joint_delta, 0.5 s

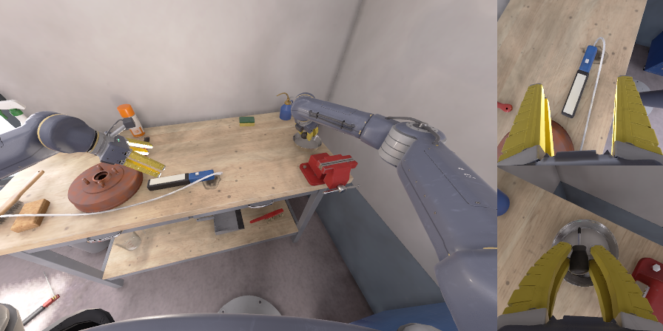R joints 82 25 -89 67 79 -97 -50, 829 -272 79, 43 -35 -83, -77 -62 -14, 31. L joints 56 79 -55 123 -106 65 -27, 521 345 171, 42 -49 -77, -76 -65 0, 109. Camera 101 2 586, 70 2 -72, 3 -100 0

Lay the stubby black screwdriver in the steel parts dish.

R488494482501462516516469 L500500500500500500500501
